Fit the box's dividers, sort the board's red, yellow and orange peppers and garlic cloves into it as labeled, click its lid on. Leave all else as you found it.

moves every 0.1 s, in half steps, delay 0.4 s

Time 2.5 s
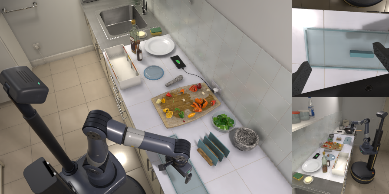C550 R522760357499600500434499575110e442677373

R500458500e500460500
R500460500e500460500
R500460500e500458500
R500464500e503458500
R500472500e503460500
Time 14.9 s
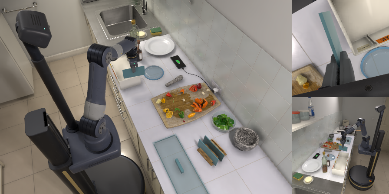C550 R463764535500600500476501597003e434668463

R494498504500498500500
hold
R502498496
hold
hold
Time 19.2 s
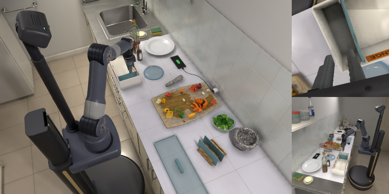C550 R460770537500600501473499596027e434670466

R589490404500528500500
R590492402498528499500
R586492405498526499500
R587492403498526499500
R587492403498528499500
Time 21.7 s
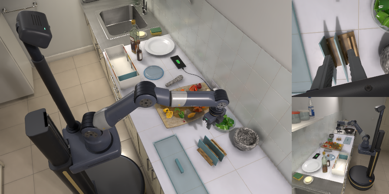C550 R572760417500600500583500556027e488688417

hold
R495498502
hold
hold
hold
R503512488500500500497
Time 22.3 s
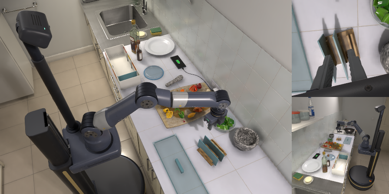C550 R573760416500600500584500555027e488689416

R508530473
R516552455
R519564447501498498500
R516572450
R513568462
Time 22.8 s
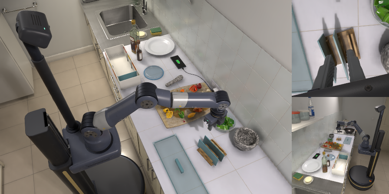C550 R573762415500600500584500555024e488689416

R509566475
R504564486
R500552496
R498540499
R497522501
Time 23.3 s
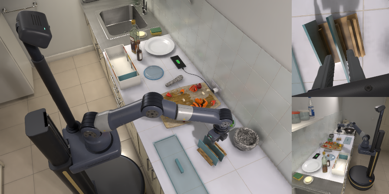C550 R577780403500600500583500555024e495698410

hold
R498498499
R498498499500500500476
hold
hold
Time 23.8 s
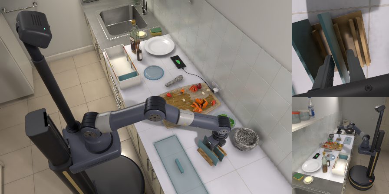C550 R578791402500600500583500555024e497704409

hold
hold
hold
hold
hold
R498478499
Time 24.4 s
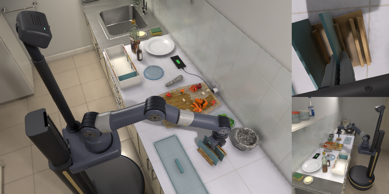C550 R578791402500600500583500555003e497704409

R498456499
R496436500
R496424500
R495410502
R490410509500498500500
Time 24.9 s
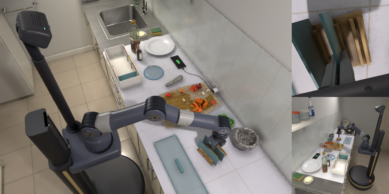C550 R578790402500600500583500555003e497703409

R473428532500492500500
R452452558500484500500
R434472580500478500500
R423480595500474500500
R416488600499474502500
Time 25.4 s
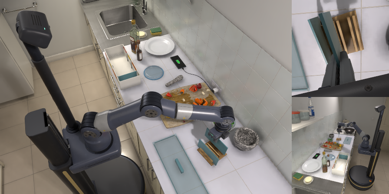C550 R576767404501600500583499556003e491693411

R416496600499476502500
R417500599502478501500
R418502599502478501500
R418502601502476501500
R418504599501476503500
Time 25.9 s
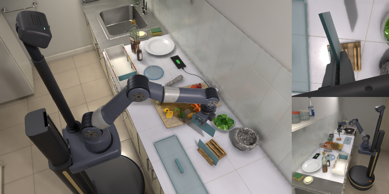C550 R560761425500600500570500571003e478678420

R417506597500478500500
R419506598500478500500
R419504598502478501500
R418504599502478501500
R418504599502478501500
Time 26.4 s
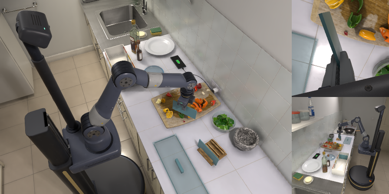C550 R538762452500600500553500585003e463668430

R418502599502480501500
R419502598502480501500
R419500598502478501500
R421498598499478502500
R421498598499478502500
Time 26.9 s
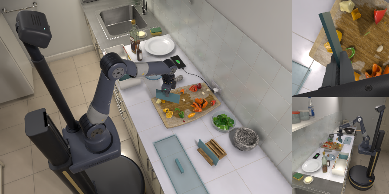C550 R516764479500600500535500594003e452664439

R421498598502478501500
R422496597502480501500
R420494596502478501500
R418496599502476501500
R419494598502478501500
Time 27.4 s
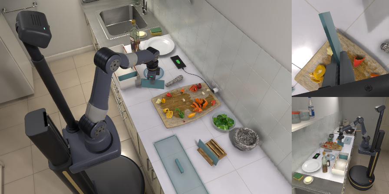C550 R492764510500600499513501599003e444666452

R418494599502478501500
R418496599502478501500
R421498598500478500500
R420500600500478500500
R422504597502478501500
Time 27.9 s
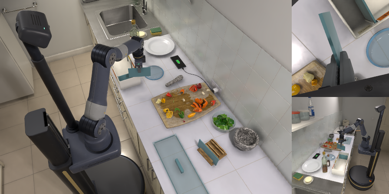C550 R470763537500600500492500600003e437672467

R425506589502478501500
R435506578503480499500
R452506558503486499500
R468504536502492501500
R486500518500496500500
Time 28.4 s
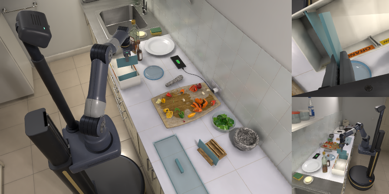C550 R451764561500600499474501596003e432683481

R496498505500498500500
R499498497
hold
R502500496
R501506498
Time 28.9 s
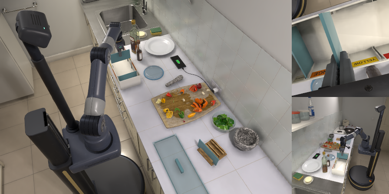C550 R439766576501600500462500593003e427695492

R500514500
R500520500
R501522498
R499522497
R499524497
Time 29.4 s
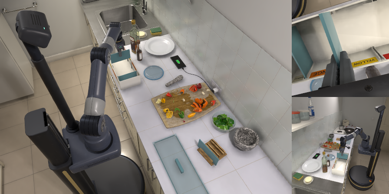C550 R440766576500600500462500593003e427695492

R499526497
R499528497
R498538499
R498548499
R498554499
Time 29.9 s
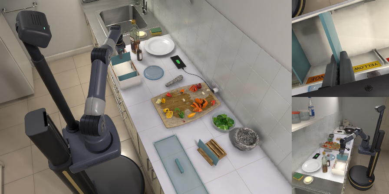C550 R440773576501600500462500593003e427697493

R498552499
R498540499
R498528499
R498520499
R498518499
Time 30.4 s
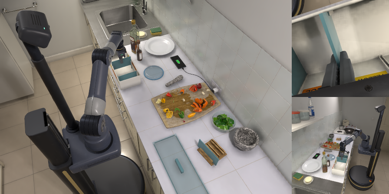C550 R440784576501600500463501593003e427700495

R498510499
hold
hold
R498504499500500500521
R498498499
